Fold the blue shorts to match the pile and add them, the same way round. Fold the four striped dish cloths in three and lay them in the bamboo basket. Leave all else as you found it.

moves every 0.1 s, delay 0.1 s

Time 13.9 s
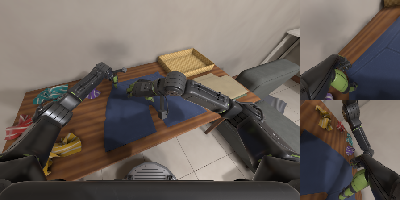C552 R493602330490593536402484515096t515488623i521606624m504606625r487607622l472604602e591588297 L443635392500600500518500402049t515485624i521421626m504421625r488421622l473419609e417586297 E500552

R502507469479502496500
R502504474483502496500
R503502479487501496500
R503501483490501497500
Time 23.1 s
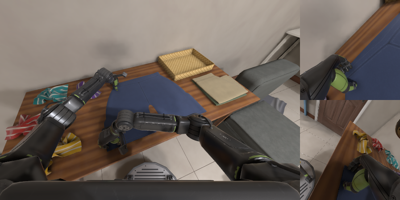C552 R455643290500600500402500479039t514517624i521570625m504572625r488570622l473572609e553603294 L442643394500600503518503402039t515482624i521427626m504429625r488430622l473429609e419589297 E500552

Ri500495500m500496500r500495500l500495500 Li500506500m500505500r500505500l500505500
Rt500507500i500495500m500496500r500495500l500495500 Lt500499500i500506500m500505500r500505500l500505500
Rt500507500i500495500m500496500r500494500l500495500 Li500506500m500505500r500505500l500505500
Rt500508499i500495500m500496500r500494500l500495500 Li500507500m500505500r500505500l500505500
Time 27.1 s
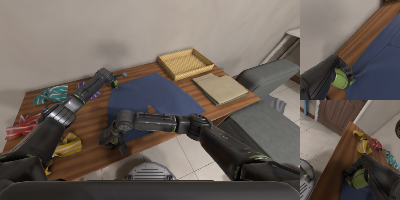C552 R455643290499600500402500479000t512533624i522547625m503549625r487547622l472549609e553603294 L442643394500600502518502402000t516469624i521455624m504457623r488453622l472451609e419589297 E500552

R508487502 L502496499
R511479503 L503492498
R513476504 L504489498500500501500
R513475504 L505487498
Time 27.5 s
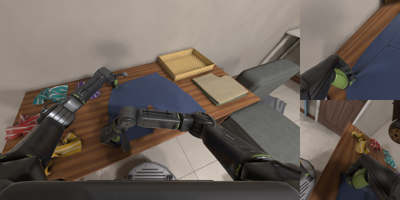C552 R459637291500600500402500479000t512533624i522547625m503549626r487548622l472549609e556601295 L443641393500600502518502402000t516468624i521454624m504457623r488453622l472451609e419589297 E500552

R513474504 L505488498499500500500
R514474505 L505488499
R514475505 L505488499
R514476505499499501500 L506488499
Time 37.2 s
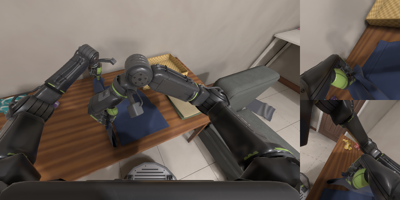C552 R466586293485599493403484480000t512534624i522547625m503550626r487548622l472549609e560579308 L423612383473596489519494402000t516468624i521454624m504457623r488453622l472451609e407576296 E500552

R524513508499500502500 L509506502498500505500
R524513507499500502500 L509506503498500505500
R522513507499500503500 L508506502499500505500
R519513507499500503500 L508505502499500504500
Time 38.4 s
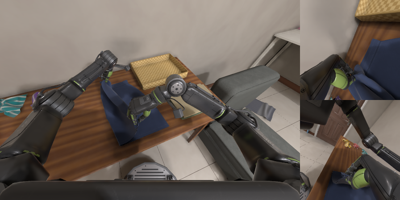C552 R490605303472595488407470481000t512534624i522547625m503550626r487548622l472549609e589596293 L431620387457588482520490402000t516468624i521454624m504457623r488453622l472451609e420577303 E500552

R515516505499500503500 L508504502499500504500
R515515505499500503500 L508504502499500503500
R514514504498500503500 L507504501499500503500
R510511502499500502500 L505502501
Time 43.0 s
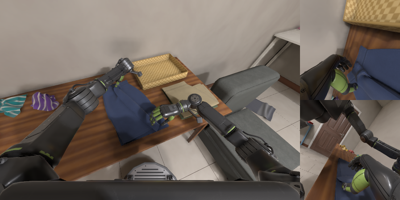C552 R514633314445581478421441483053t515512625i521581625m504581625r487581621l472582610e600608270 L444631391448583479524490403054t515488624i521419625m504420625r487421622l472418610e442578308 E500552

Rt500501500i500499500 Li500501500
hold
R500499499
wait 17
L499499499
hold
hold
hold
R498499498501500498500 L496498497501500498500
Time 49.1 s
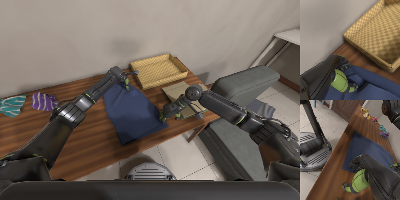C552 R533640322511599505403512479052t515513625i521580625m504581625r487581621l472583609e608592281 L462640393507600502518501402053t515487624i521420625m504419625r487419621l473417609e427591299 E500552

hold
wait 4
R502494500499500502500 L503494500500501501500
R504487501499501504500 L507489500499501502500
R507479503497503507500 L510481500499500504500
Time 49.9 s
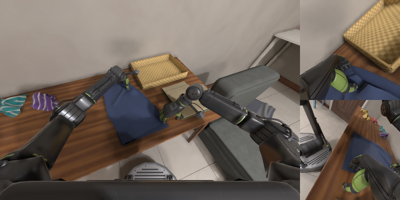C552 R534638323509599504403510479052t515513625i521580625m504581625r487581621l472583609e609592281 L463638393506600502518501402053t515487624i521420625m504419625r487419621l473417609e427590300 E500552

R507473504496505509500 L510475499498501505500
R505474505498510506500 L506473496499503504500
R502478505500513502500 L498475491500504502500
R500480505500514500500 L490477487500504500500
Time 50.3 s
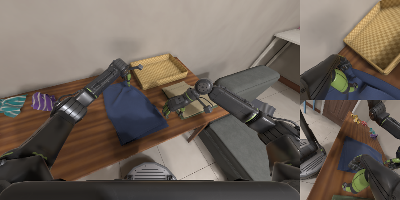C552 R536628324500600500401500490052t515513625i521580625m504581625r487581621l472583609e612589278 L466629392500600501515501401053t515487624i521420625m504419625r487419621l473417609e428586302 E500552

R499481506500515499500 L487478484500504499500
R498483507500515499500 L485479481499505500500e474494492
R498485507500515500500 L483480479499505500500
R499486507500515500500 L481481478500504500500
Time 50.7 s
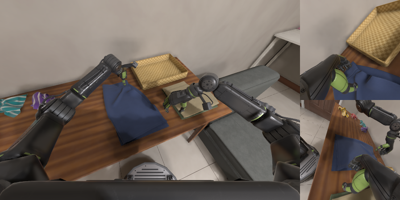C552 R536621328500600500401500512052t515513625i521580625m504581625r487581621l472583609e614586278 L461620385500600500508500400053t515487624i521420625m504419625r487419621l473417609e419585300 E500552

R499486507500515500500 L480482476500504500500
R498486508500515500500 L480483476499505500500
R497486508501515500500 L480484477499505499500
R497485508501515500500 L480485477499505500500
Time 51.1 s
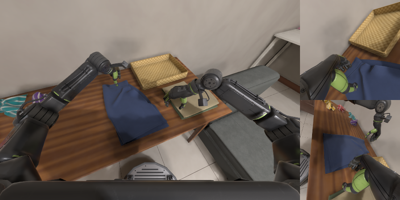C552 R535615331500600500406500534052t515513625i521580625m504581625r487581621l472583609e615585279 L452612375500600500502500400053t515487624i521420625m504419625r487419621l473417609e407583293 E500552

R497485508500515500500 L480485477500505500500
R496485508500514500500 L480485477500505500500
R496486508500514499500 L479486476500505500500
R495486508500515499500 L477487475499505500500
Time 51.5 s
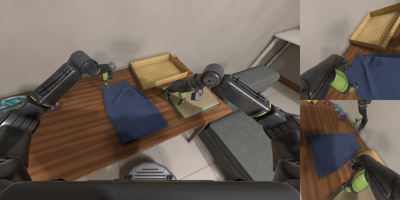C552 R534609335500600500416500554052t515513625i521580625m504581625r487581621l472583609e614583281 L444606366500600501494501400053t515487624i521420625m504419625r487419621l473417609e396581285 E500552

R494486508500515500500 L476487474499505500500
R494486508501515500500e493494511 L475487473500504499500
R494486508501515500500 L474488472500504500500
R494486509500515500500 L473488472499505500500
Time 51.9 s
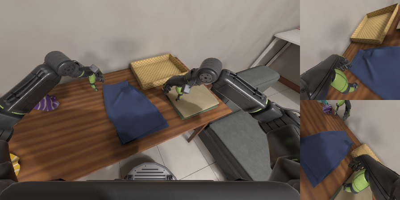C552 R531603339500600500430500571052t515513625i521580625m504581625r487581621l472583609e611582286 L433601354500600501488501401053t515487624i521420625m504419625r487419621l473417609e386577274 E500552

R493487509500514500500 L473489472499505500500
R493488509500514499500 L473490472500505500500
R493489508500513499500 L474491473500504500500
R495491506500510500500 L480494479500503500500
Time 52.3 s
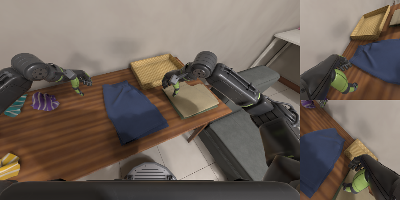C552 R528598343500600500447500585052t515513625i521580625m504581625r487581621l472583609e606580292 L421597343500600501480501402053t515487624i521420625m504419625r487419621l473417609e376568259 E500552

R497494504500506500500 L488496486
R500497502501503500500 L495497493499501500500
hold
R501499499500500500500
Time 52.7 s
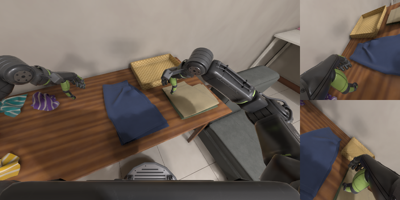C552 R527596345500600500454500589052t515513625i521580625m504581625r487581621l472583609e603579295 L416596338500600500478500402053t515487624i521420625m504419625r487419621l473417609e372561250 E500552

hold
hold
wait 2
L502499499
hold
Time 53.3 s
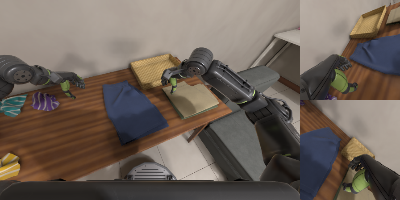C552 R527596345500600500454500589052t515513625i521580625m504581625r487581621l472583609e602579295 L416596338500600500478500402053t515487624i521420625m504419625r487419621l473417609e372562250 E500552

hold
hold
R501501498500499500500t500512500i500488500m500488500r500488500l500489500 L503500503t500488500i500512500m500511500r500512500l500511500
R500504496500497500500 L506502508501499500500
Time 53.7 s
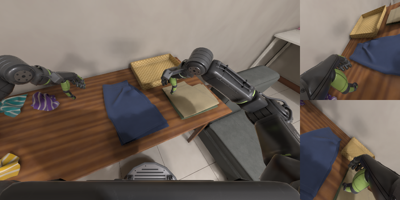C552 R527596345500600500454500589051t515514625i521579625m504580625r487580622l472582609e602579295 L417596338500600500478500402052t515487625i521420625m504420625r487419621l473417610e372562250 E500552

R498508494500494500500t500512500i500488500m500488500r500488500l500490500 L510505515500498500500t500489500i500512500m500512500r500512500l500510500
R497511492500492500500t500511500i500489500m500488500r500488500l500488500 L513507521500498500500t500489500i500511500m500511500r500512500l500510500e510517525
R497514491500492500500t500503499i500498500m500499500r500494500l500493500 L515509524500497500500t500490500i500505500m500510500r500505500l500510500
R496514491500491501500t501518494i500490497m500495498r500495500l500494500 L515510525501497500500t500496500i500505500m500505500r500505500l500506499
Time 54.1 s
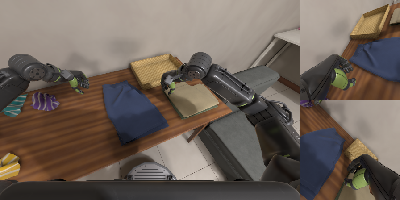C552 R526600343501600500446501584019t515530625i521563626m504563625r487563622l472566610e603580293 L421599346500600500481500402019t515471625i521437626m504436625r487437622l473433610e375567258 E500552

R496514491500491501500t500504498i500497499m500498499 L516511525501497500500i500501500m500499500l500503499
R496514491500491500500t502517494i499490497m500493498 L516511525500497500500t501492497i500506498m500501499l500501500
R496514491500491500500t503526487i499485494m500491497 L515511524500497500500t500499500i500501500m499500500
R496514491500491501500t499494504i500502502m500499502 L515512524501497500500t501492498i500504499m500503500
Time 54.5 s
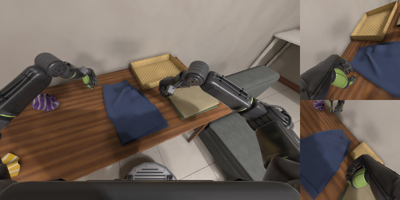C552 R523607339501600500435500576000t516544620i520555623m504559623r487560622l472562610e604584291 L427604357501600500485500401009t516464623i521442624m504439625r487439622l473438609e382575269 E500552

R496514491500491501500t499489505i501503502m500503502 L515512524501497500500t501484494i499508497m500505498
R496514491500491500500t499487505i501504502m500504502 L515513524501497501500t502478491i499512496m501507498
R497514492500491500500t500495501i500502500 L515513523501497501500t499508503i500496502m500499501
R497515491500491500500i500501500 L515514523500497500500
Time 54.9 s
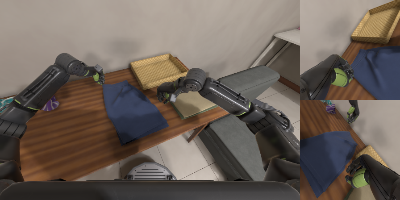C552 R521613336500600500425500567009t515535624i521559625m504560625r487560622l472562610e605586288 L433610368500600500490500401000t515454620i520445624m504445623r487440622l473438609e390580279 E500552

R496515491500491501500 L515513523500496500500
R496514492500491501500 L515514523501496500500
R496514492500491500500 L515514523501497500500i500499500
R496514491500491500500 L516514524501497500500
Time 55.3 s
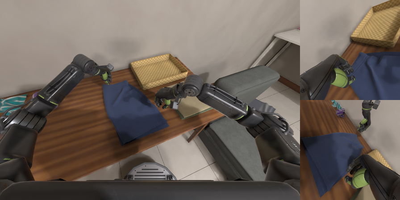C552 R520620333500600500417500556010t515535624i521559625m504560625r487560622l472562610e606589286 L439617378501600500495500400009t515465625i521441626m504441625r487440622l473438609e400583287 E500552

R496513491500491500500 L517515525501497500500
R496513491500491500500 L518515526501497500500
R495513491500491501500 L517515526501497501500
R496513492501492501500 L517516524501497501500
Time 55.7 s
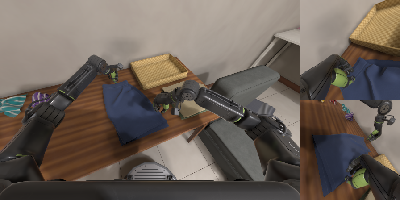C552 R517626329500600500410500544010t515535624i521559625m504560625r487560622l472562610e605591285 L447624390501600500499500400010t515466625i521441625m504441625r487440622l473438609e411585295 E500552

R496515493500492500500 L514518520501497500500
R496517494500492500500 L511520515501497500500
R497520495500493500500 L506522509
R497521497500496500500 L503522505501499500500
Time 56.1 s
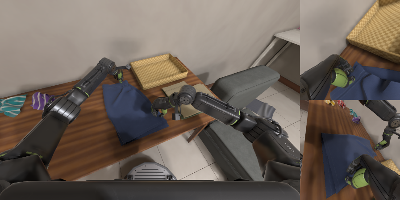C552 R516633327500600500406500533010t515535624i521559625m504560625r487560622l472562610e604593283 L452633398500600500503500400010t515466625i521441625m504441625r487440622l473438609e424585301 E500552

R498518497500498500500 L500519501500499500500
R499512498 L500512499
R500506499 L500505499
hold
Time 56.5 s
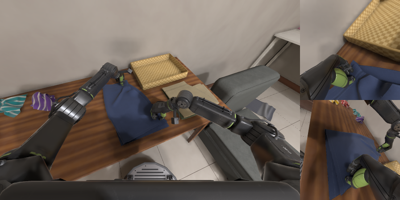C552 R515641326500600500405500530010t515535624i521559625m504560625r487560622l472562610e603596282 L452640399500600500504500400010t515466625i521441625m504441625r487440622l473438609e428587302 E500552

hold
hold
hold
hold
R500499500
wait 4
L500500499
R500500499
hold
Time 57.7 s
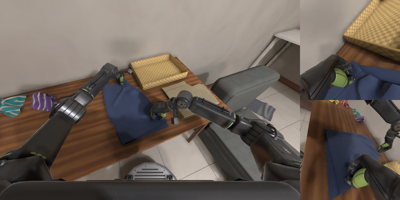C552 R515641327500600500405500530010t515535624i521559625m504560625r487560622l472562610e603596282 L452640399500600500504500400010t515466625i521441625m504441625r487440622l473438609e428587302 E500552

R500501499 L500499498
hold
L500500499
hold
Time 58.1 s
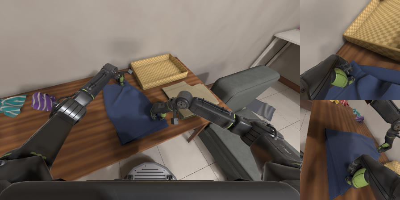C552 R515642327500600500405500530010t515535624i521559625m504560625r487560622l472562610e603597282 L452641399500600500504500400010t515466625i521441625m504441625r487440622l473438609e428587302 E500552

hold
L500498499
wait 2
R501500498 L500499500
R501500496 L500499501
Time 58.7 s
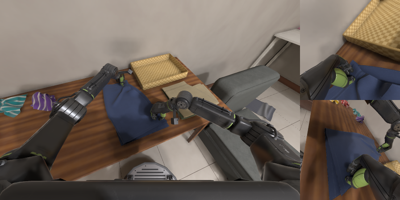C552 R515642326500600500405500530010t515535624i521559625m504560625r487560622l472562610e603597282 L452641399500600500504500400010t515466625i521441625m504441625r487440622l473438609e428587302 E500552

R501500494 L500499502
R502500493 L499500502
R502501492 L499500503
R502501492 L499499503
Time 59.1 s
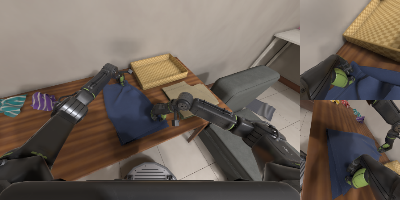C552 R516642324500600500405500530010t515535624i521560625m504560625r487560622l472562610e604597281 L452641400500600500504500400010t515466625i521441625m504441625r487440622l473438609e430586303 E500552

R502501492t500499501 L500499503
R502500492m500499500 L500499504
R503500492 L500499504
R503500492 L500499503
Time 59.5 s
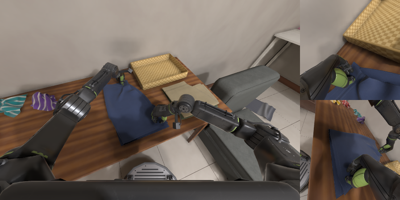C552 R516642322500600500405500530010t515535624i521560625m504560625r487560622l472562610e605597279 L452641402500600500504500400010t515466625i521441625m504441625r487440622l473438609e433585304 E500552

R502500492t500498500 L500499503
R502500493 L499499502t500500499
R501500495m500500501 L499499501
Rt500497501
